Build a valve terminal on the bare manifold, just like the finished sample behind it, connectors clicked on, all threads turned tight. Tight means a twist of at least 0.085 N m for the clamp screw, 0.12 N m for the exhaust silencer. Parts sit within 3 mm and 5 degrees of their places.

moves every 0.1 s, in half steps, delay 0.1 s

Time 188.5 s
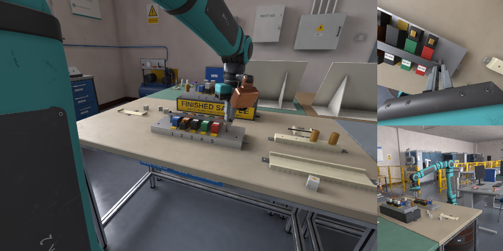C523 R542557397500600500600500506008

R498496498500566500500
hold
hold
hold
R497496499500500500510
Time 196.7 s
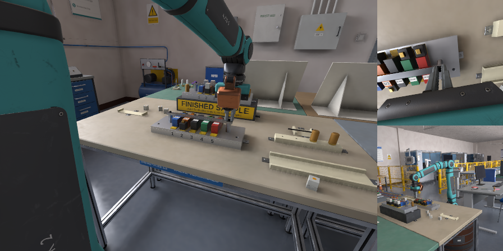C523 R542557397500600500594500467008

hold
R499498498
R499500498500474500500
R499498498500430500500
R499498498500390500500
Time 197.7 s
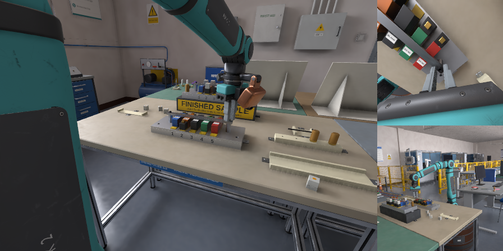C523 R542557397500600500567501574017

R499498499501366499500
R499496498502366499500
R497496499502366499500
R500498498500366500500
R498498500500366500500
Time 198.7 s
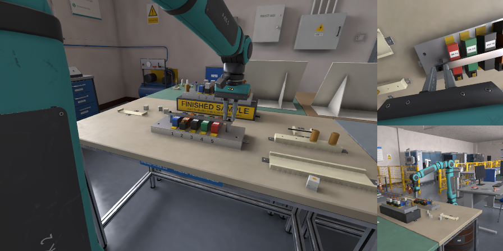C523 R542557397500600500402500522017

R500498498502366500500
R498498498500366500500
R498498500500366500500
R498498499500366500500
R498498499500366500500
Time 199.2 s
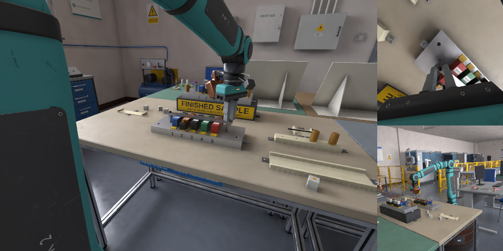C523 R542557397500600501432500427017

R499498499500366500500
R499498498498366501500
R499498498500366500500
R500496498500366500500
R498498498500364500500
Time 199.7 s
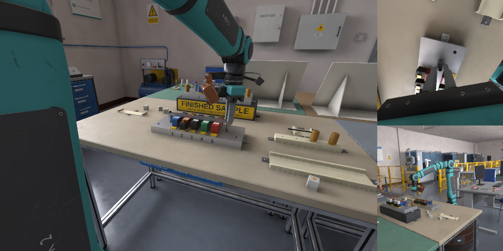C523 R542557397500600500529501404017

R498498499500390500500
R498500499500434500500
hold
hold
hold
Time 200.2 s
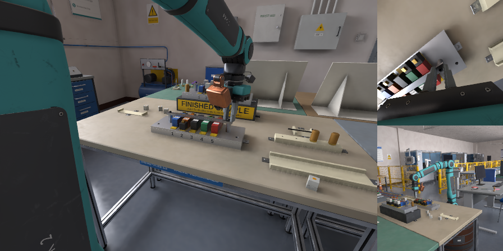C523 R542557397499600500571501430017

R499498499500502500483
hold
R499498499500500500500
hold
R499498499500508500500
R499498499500546500500
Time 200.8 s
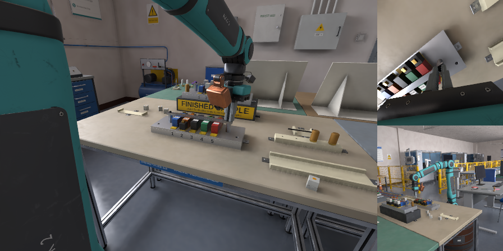C523 R542557397499600500571500429008

R499498499500590500500
R498498499500622500500
R498498499500632500500
R498498499500634500500
R498498500500634500500
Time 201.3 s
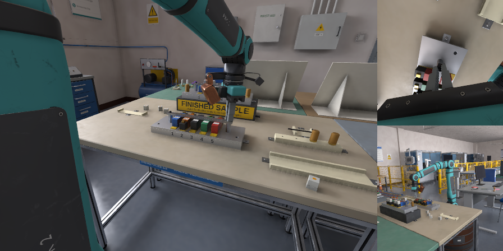C523 R542557397500600500493500400008

R498498500500634500500
R498498501500634500500
R500498500500634500500
R499498498500634500500
R498498499501634498500
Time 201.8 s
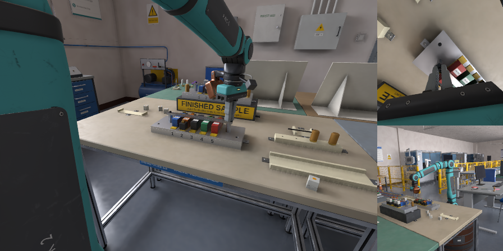C523 R542557397500600500411500455008

R498498499501636498500
R498498499501636498500
R498498500500634500500
R498496500500634500500
R499496498500634500500
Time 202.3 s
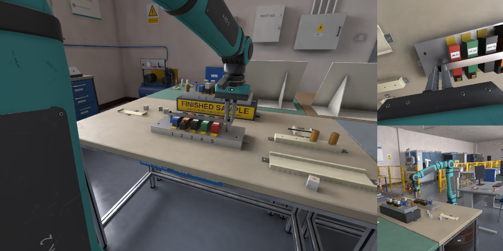C523 R542557397500600500416500555008

R499496498499634498500
R499496499499634499500
R498496499498634499500
R498496499500634500500
R498496500500634498500
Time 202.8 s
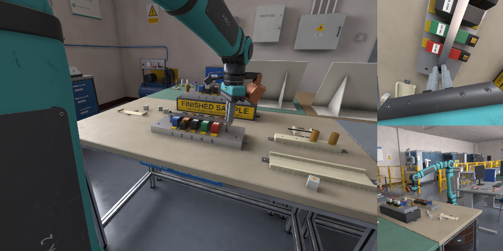C523 R542558397500600500505500600008

R498496500500634498500
R498496499500634500500
R497496499500634500500
R499496498500634500500
R498496499500634500500
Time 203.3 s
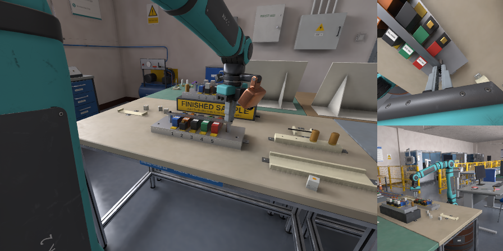C523 R542558397500600500589500546008

R498496499500634500500
R498496499500628500500
R498496500500588500500
R498496500500544500500
hold
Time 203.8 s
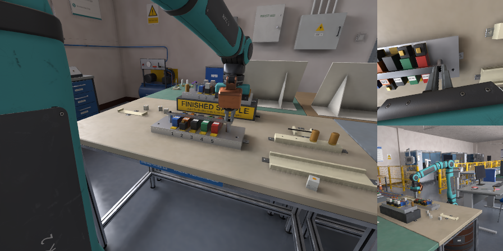C523 R542558397500600499595500468008

hold
hold
R498496501501498502510
R498496501502498499509
hold
R499498498500500500500
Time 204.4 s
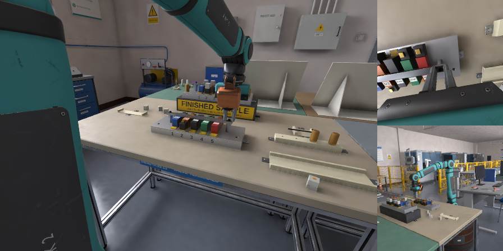C523 R542557397500600500594500467017

R499498496500476500500
R499498498500434500500
R499498498500394500500
R500498498500376500500
R500498498500372500500
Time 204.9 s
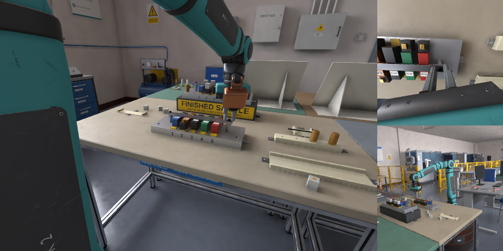C523 R542557397500600500600500509017

R498498498500372500500
R498496499500370500500
R498498499500370500500
R499498499500370500500
R499498498502372499500
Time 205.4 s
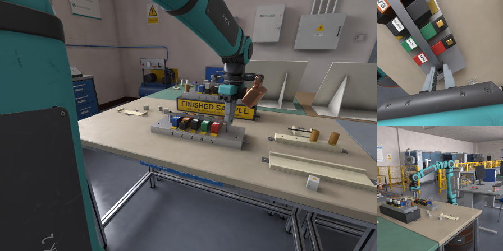C523 R542557397500600499546501589017

R497498499502372499500
R498498498502372500500
R498498498500372500500
R500498498500372500500
R501496498500372500500
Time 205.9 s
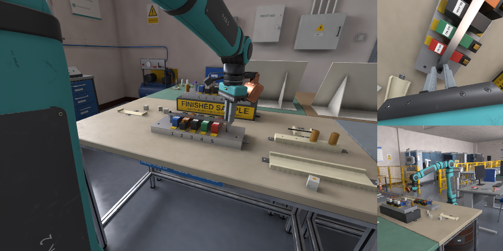C523 R542557397500600500450500587017

R498496499500372500500
R499498499500372500500
R497498499500370500500
R499498498500370500500
R500498498500372502500
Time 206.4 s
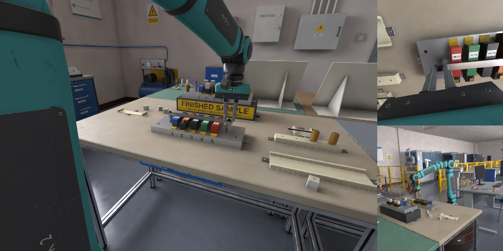C523 R542557397501600500400501505017

R500498498500372502500
R498498500500372500500
R498498499500370500500
R498498499500372500500
R499498498500372500500
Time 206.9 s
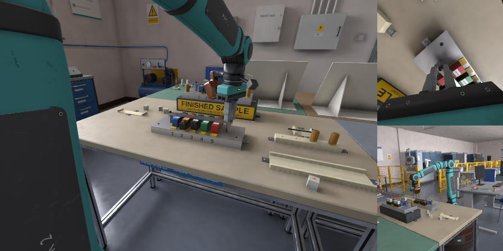C523 R542557397500600500442500419017

R499498498500372500500
R497498499500394500500
R500498498500438500500
hold
hold
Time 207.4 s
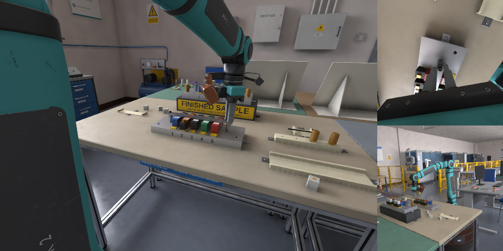C523 R542558397500600500515500401017

R498498500500500500500
R498498500500500500483
hold
hold
hold
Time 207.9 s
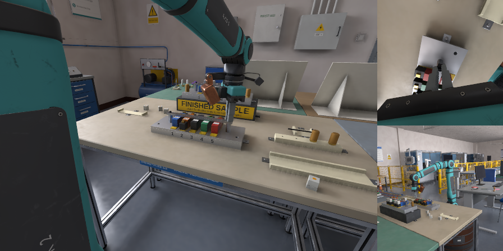C523 R542558397500600500515500401008

R498498500500524500500
R498498500500566500500
R498498500500606500500
R498498500500624500500
R498498500500630500500
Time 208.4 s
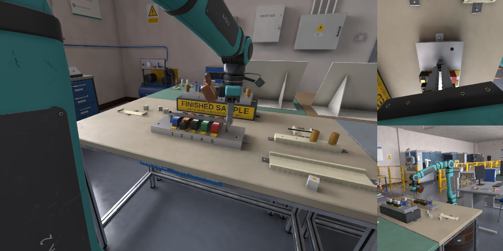C523 R542558397500600500464500407008

R498498501502630499500
R499498498502630499500
R499498499501630499500
R498498499501630498500
R498498499501628498500
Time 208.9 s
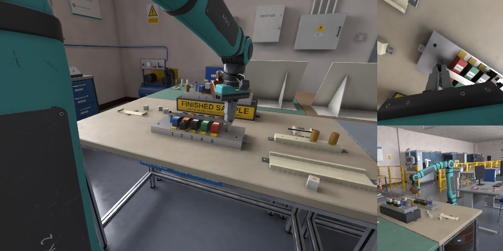C523 R542558397500600500402500481008

R498498500500628498500
R498498500502628500500
R498498500502630500500
R499498498502630499500
R499498498500630500500
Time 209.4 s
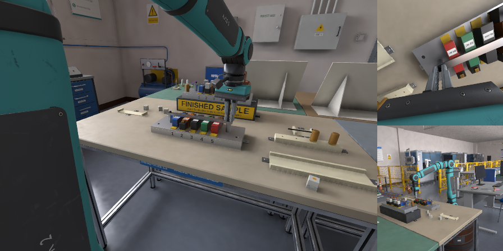C523 R542558397500600500430500572009

R499498499500630500500
R498498499498630499500
R498498499498630499500
R498498500500628500500
R498498500500630500500
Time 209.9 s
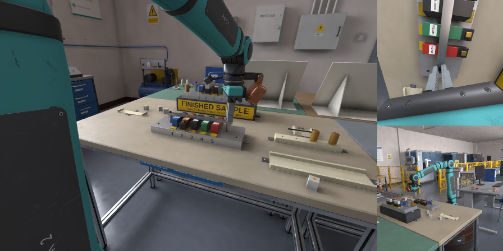C523 R542558397500600500522500597009

R498498500500630500500
R499496498500630500500
R499496498500630500500
R499498499500630500500
R498498499500630500500
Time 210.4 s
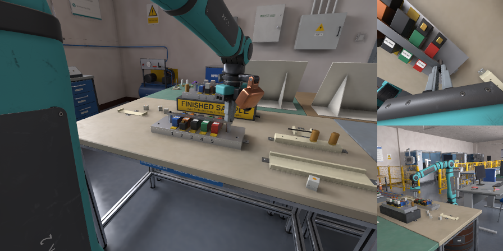C523 R542558397500600500594500534008

R499498497500630500500
R498498498500606502500
R498498498500564502500
hold
hold
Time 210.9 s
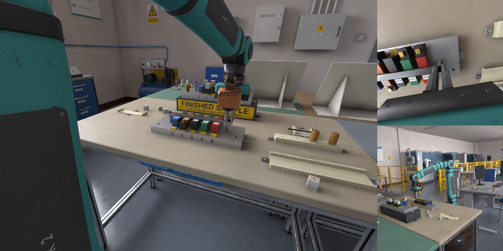C523 R542558397500600500594500467008

hold
R497498499500500500510
R497498499500500500509
hold
hold
R499492498
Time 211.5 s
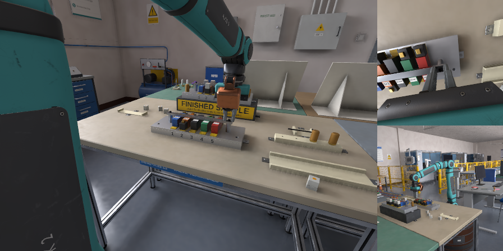C523 R542558397500600500594500467017

R499474498500496500500
R504452499500492500500
R520442495500480500500
R541446491500466500500
R564464485500446500500
